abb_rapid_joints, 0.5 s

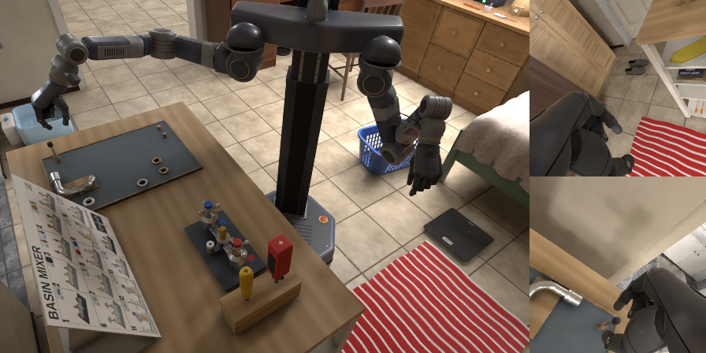R joints 96 92 -76 59 78 -67 12, 359 -743 1028, 0 1 -100, 66 -75 0, 17, tips 15 25 125, 15 69 125, 6 44 74, -10 40 66, -21 39 59. L joints 80 32 -38 130 47 -113 -5, 346 349 956, 0 0 -100, -100 0 0, 18, tips 15 -24 125, 15 -69 125, 6 -44 74, -10 -40 66, -22 -39 59. Torso joints 540. Base. Camera 1145 0 1693, -71 -8 -70, -16 99 4
T_ROB_R: MoveAbsJ [96.4,92.2,-76.1,59.2,77.7,-66.7,12.1], vmax, fine, tool0;
T_ROB_R: g_MoveTo 16.7;
T_ROB_R: Set_thumb [14.5,24.7,124.7];
T_ROB_R: Set_index [15.0,69.3,125.3];
T_ROB_R: Set_middle [6.2,43.6,74.2];
T_ROB_R: Set_ring [-9.5,39.9,66.3];
T_ROB_R: Set_little [-21.0,39.4,59.2];
T_ROB_L: MoveAbsJ [80.2,31.5,-38.5,130.3,46.7,-112.8,-5.4], vmax, fine, tool0;
T_ROB_L: g_MoveTo 17.6;
T_ROB_L: Set_thumb [15.3,-23.9,124.6];
T_ROB_L: Set_index [15.3,-69.3,125.4];
T_ROB_L: Set_middle [6.2,-43.7,74.3];
T_ROB_L: Set_ring [-10.0,-40.0,66.0];
T_ROB_L: Set_little [-21.6,-38.9,59.5];
Set_torso [539.7];
Set_base [0.0,0.0,0.0];

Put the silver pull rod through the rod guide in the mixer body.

T_ROB_R: MoveAbsJ [89.7,91.2,-76.8,38.1,75.5,-62.1,8.1], vmax, fine, tool0;
T_ROB_R: g_MoveTo 16.5;
T_ROB_R: Set_thumb [14.6,24.8,124.8];
T_ROB_R: Set_index [14.9,68.9,125.2];
T_ROB_R: Set_middle [6.2,43.3,73.7];
T_ROB_R: Set_little [-20.8,39.3,59.3];
T_ROB_L: MoveAbsJ [80.1,31.8,-38.3,130.3,47.0,-113.0,-5.2], vmax, fine, tool0;
T_ROB_L: g_MoveTo 17.5;
T_ROB_L: Set_thumb [15.1,-24.0,124.7];
T_ROB_L: Set_index [15.2,-68.5,125.0];
T_ROB_L: Set_middle [6.1,-43.0,73.9];
T_ROB_L: Set_ring [-10.0,-40.0,65.9];
T_ROB_L: Set_little [-21.4,-38.8,59.5];
Set_torso [538.5];
Set_base [0.1,0.2,0.0];
